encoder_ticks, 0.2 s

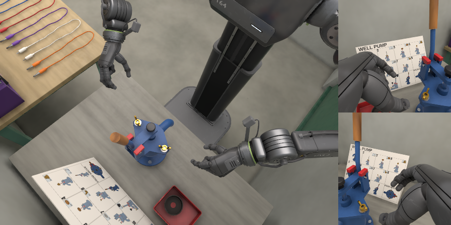R joints 22 75 -55 131 23 -27 90, 416 -170 343, 7 61 -79, 100 -1 9, 51, tips 12 8 104, 20 71 105, 6 71 105, -8 34 56, -18 33 50. L joints -5 58 -20 130 42 -38 58, 420 163 343, 6 -62 -78, -100 1 -9, 30, tips 12 -10 105, 12 -69 106, 5 -37 62, -9 -33 55, -18 -33 50. Torso joints 902. Base. Camera 616 144 962, -34 -20 -92, -68 73 9
2295,2897,1422,3535,2309,1736,3074,51,12,8,104,20,71,105,6,71,105,-8,34,56,-18,33,50,1991,2710,1820,3524,2530,1615,2707,30,12,-10,105,12,-69,106,5,-37,62,-9,-33,55,-18,-33,50,902,0,0,2048

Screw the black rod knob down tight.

done
